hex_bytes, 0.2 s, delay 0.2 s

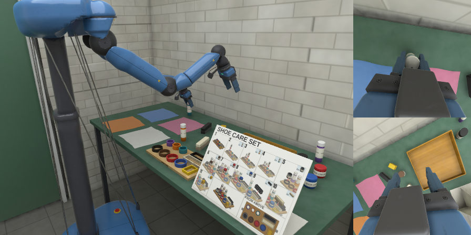R 301 337 1407, 41 90 17, 38 0 -92, 71. L 86 586 1936, 36 90 25, 57 0 -82, 35. Base. Camera 680, -1 33 94, 100 3 0

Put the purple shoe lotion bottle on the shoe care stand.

8008008008008008003EC8068007F8800800800FFF800800800
